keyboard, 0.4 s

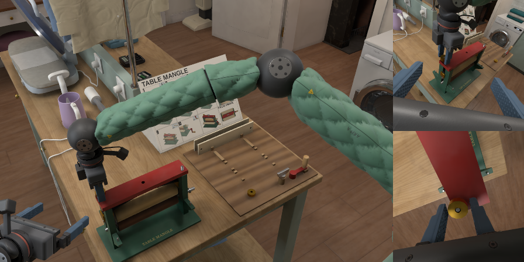R -288 807 748, 0 100 0, 40 0 -92, 36. L -312 667 549, 31 37 88, 94 0 -33, 110. Base. Camera 1032, -1 62 79, 100 1 0

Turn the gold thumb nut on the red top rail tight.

R> d1 q28
